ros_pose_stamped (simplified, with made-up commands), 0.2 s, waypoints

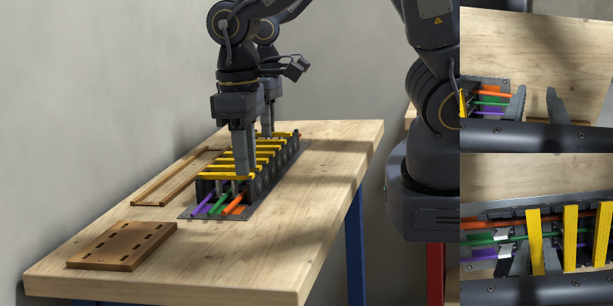R 450 -137 64, 0 10 -99, 1 99 10, 17. L 366 321 120, 0 0 -100, 1 100 0, 29. Base. Camera 42 1360 421, 31 -92 -25, -95 -30 -8
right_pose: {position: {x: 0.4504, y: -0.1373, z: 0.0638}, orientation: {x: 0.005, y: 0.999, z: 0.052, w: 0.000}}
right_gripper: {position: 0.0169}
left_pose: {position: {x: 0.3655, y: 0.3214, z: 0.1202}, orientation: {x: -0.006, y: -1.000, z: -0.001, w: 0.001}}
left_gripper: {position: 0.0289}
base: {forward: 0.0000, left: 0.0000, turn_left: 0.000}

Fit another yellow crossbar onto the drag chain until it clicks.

right_pose: {position: {x: 0.4504, y: -0.1373, z: 0.0598}, orientation: {x: 0.005, y: 1.000, z: 0.015, w: 0.000}}
right_gripper: {position: 0.0000}
left_pose: {position: {x: 0.3653, y: 0.3212, z: 0.1204}, orientation: {x: -0.005, y: -1.000, z: -0.005, w: 0.000}}
base: {forward: -0.0004, left: 0.0000, turn_left: 0.001}
